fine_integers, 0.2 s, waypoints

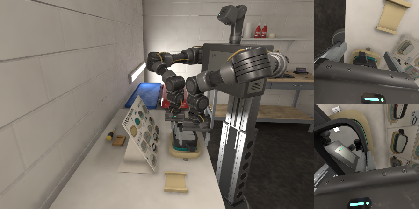R 430 -10 100, 0 0 -100, 85 -53 0, 6. L 451 201 147, 1 0 -100, 87 -49 1, 110. Base. Camera 941 802 625, -41 -84 -35, -90 44 0
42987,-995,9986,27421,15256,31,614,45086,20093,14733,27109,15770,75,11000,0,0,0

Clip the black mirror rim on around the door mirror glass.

42992,-990,9581,27443,15276,31,21,45074,20077,14740,27112,15772,78,11000,-4,0,2
